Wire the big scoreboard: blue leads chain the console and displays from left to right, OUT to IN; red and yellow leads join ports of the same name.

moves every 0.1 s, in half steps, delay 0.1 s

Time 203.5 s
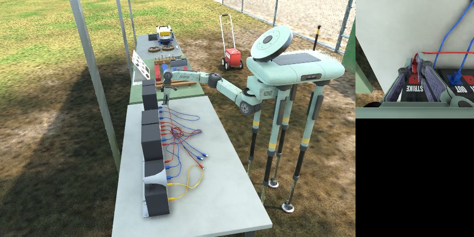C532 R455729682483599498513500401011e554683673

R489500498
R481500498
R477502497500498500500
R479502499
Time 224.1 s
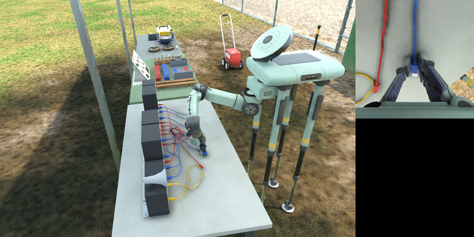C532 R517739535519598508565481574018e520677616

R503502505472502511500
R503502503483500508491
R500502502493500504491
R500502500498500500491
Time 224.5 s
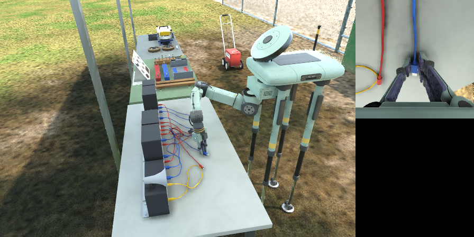C532 R517740536511599491567500575017e523679630

R500502500500500500492
R500502500500500500492
R500502500500500500492
hold
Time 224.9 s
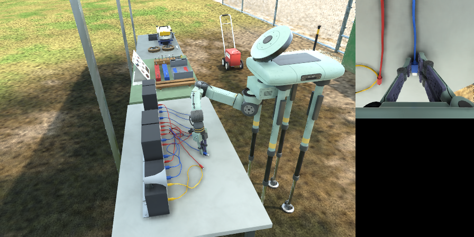C532 R518740536511599490567500574015e523679631

hold
R496482499500504500500
R490460500500512500500
R482436502500528500500e513462503
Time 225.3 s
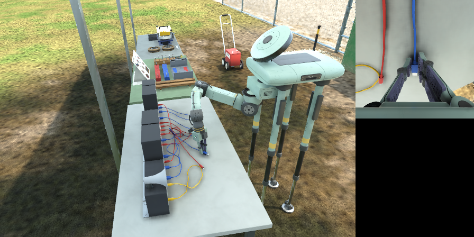C532 R517737536511599490568500573015e523679631

R476424502500542500500e515458503
R473430500500552500500e507482502
R473450500500556498500
R471466501500558500500e502496501
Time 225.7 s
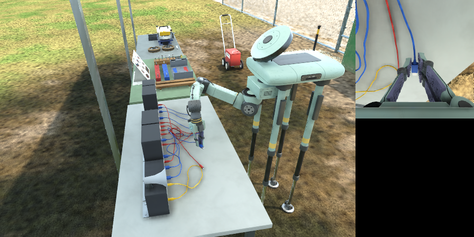C532 R512723536507599487588500548015e526673632

R471474501500560500500e500500502
R473486500500558500500
R474492502500560500500e500500500
R472494503500560502500e498508499
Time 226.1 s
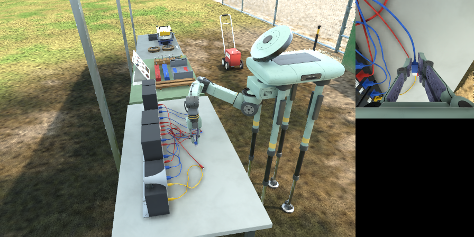C532 R506718536501599485600500507015e526672632

R469494501500560500500e500498498
R469496501500558500500e503488495
R466496502500560502500e496502491
R461498501500560502500e493508489
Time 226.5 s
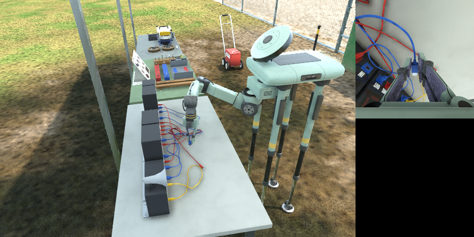C532 R500717537495599486593500463015e526671632

R457498502500558500500e497494486
R455500503500558500500e500484484
R451500502500558500500e498490482
R445500501499560502500e488510476
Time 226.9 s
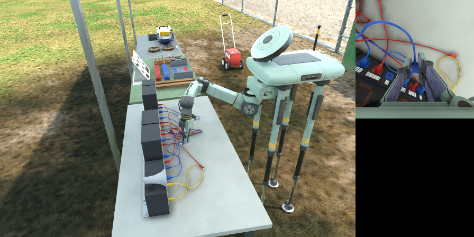C532 R490717537489599490569500428015e525671628

R441502502500560502500e487512472
R443510502500556502500
R445516501500552502500
R453532501500540500500
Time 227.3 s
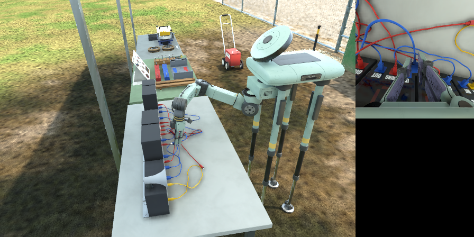C532 R478718537486599495533500405015e523672623

R461546499500530500500
R475548500499516502500
R485540499499506502500e496512499
R496522499
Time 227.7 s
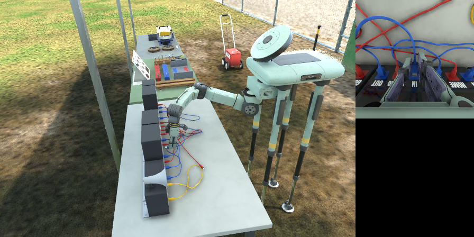C532 R471727537485599498514500401015e520676619

R498508500500500500500
R500500500
hold
hold
hold
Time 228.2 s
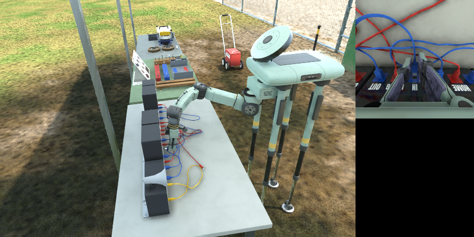C532 R470729537485599498514500401015e520677619

R496500499
R494500499
R492502500
R489500498
R487500497
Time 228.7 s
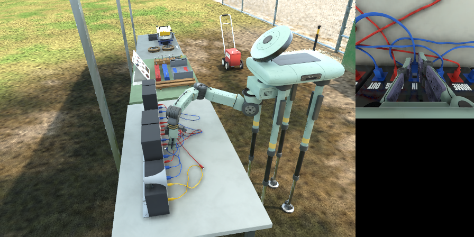C532 R469729537485599498514500401015e520677618

R487500497
R487500499500500502500
R485498499499500504500
R483498498499500506500
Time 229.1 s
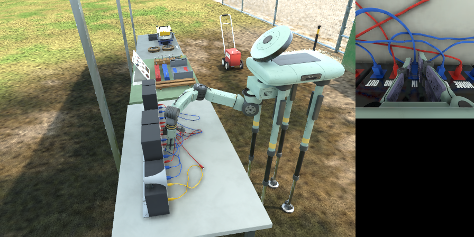C532 R467729537485599498514500401015e520678617

R481498498499500506500
R479498497499500506500
R477498497498500507500
R481498498
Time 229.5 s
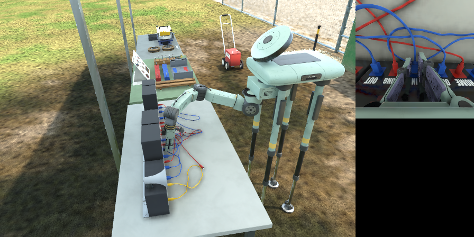C532 R465729536483599498514501401015e519678615

hold
hold
R492500500499500504500
R500500500500500500511
R502500501
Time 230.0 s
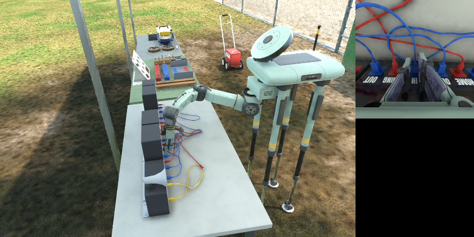C532 R464729536483599498514500401015e519678615

hold
hold
R500496500
R508484498500494500500
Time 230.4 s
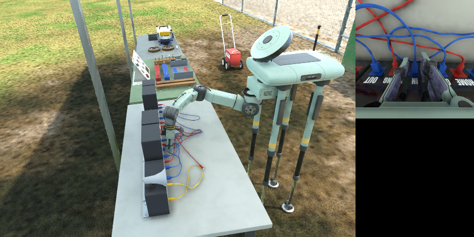C532 R465729536484599498514500401026e519678616

R520470497500484500500e508478508
R531466491500470500500
R539474484500458500500
R544486477500448500500
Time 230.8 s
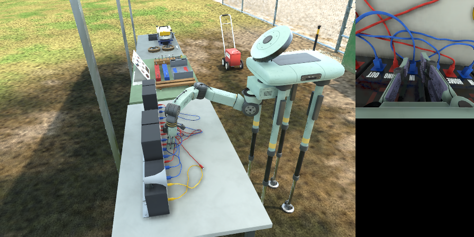C532 R468724536484599496526500403026e520675617

R543494475500442498497
R543498473500440498500e499506502
R543504473501442498500
R544504471502442500500
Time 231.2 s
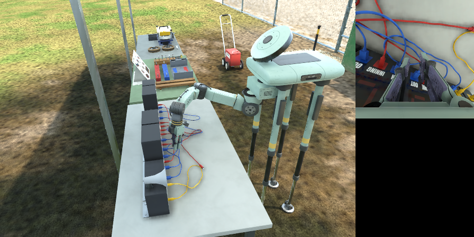C532 R478722531487599490562500422023e520677619

R544504469500442500500
R544504471500442500500
R548506470500440498500e495510489
R548506468501442498500e494512483
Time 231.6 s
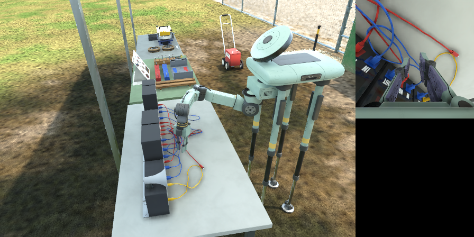C532 R487723524492599486589501455023e519680617

R550504467502442500500e493514479
R548508468500444500500e492516477
R546510470500446498500e494514477
R546514470500448498500e494516475
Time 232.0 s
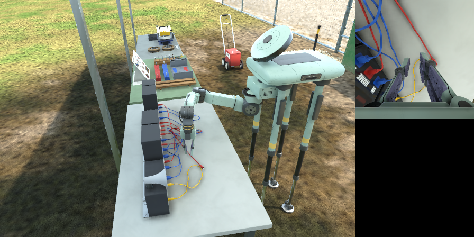C532 R496724518498599485600501491023e518682613

R543518473500450500500e494516475
R538524477500456500500
R534526479500460500500
R527526483500468500500
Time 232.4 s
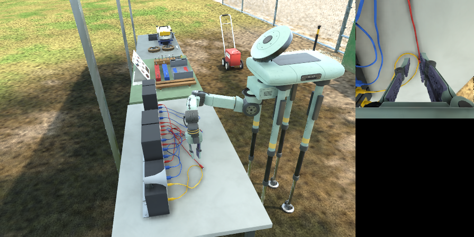C532 R506727512504599485596500529023e517686608

R518522489500478500500
R509512496500488500500
hold
R500500500
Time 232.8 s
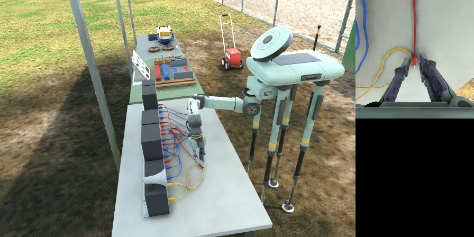C532 R511732509507599487587500549023e516690605

hold
R499502502502500500500
R492508516507500504500
R483518531514500507500
R482528535514500509500e502488510
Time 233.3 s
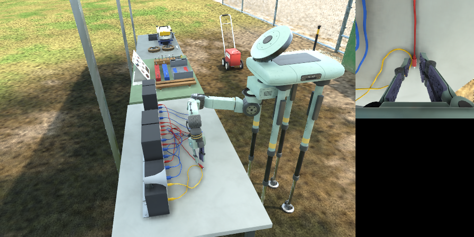C532 R510733510506599489587500549023e516689605

R486534528512500507500
R496528509507500504500
R506518490
R513508476
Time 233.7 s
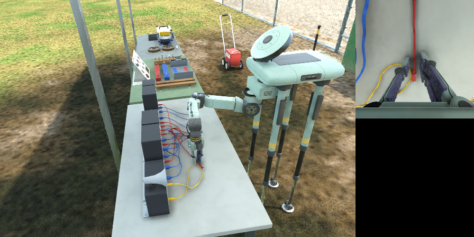C532 R507739516501600497587500549023e516689607

R514502474
R516500473
R515500476
R508500484495500497500
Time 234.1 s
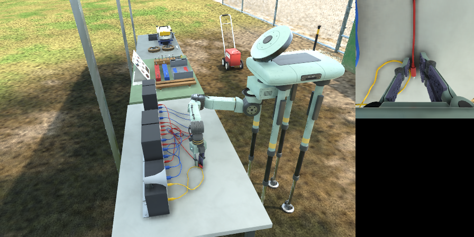C532 R510740511501600498587500549023e516689602

R502500493491500496500
R498500500488502495500
R499500502490500494500
R499502502490500494500
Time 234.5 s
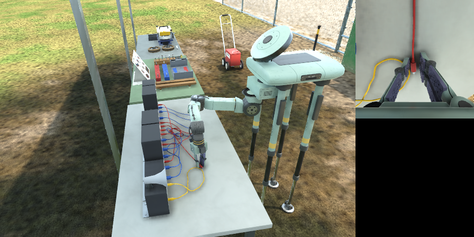C532 R511740509504600492588500548023e515691602

R499502502493500496500e500506518
R499502502495500497500
hold
hold
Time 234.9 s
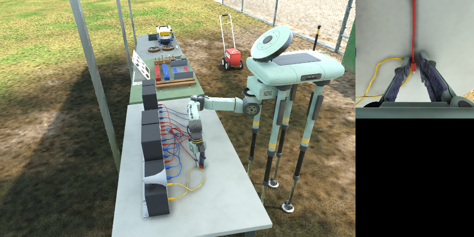C532 R511739509507599487588500548023e515693606

R500504500500500500477
hold
hold
hold
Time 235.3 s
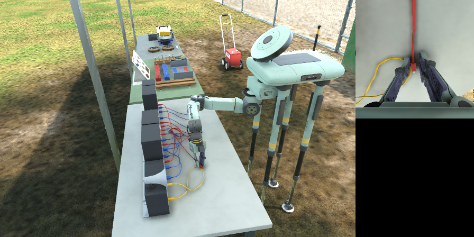C532 R511739509508599487588500548020e515693606

hold
hold
hold
hold
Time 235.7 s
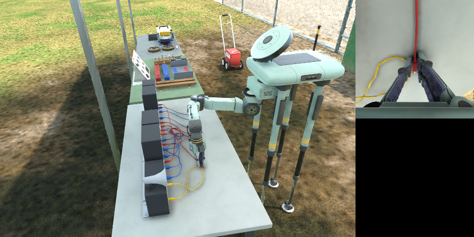C532 R511740509508599487588500548012e515693606

hold
hold
R500480500
R500458500
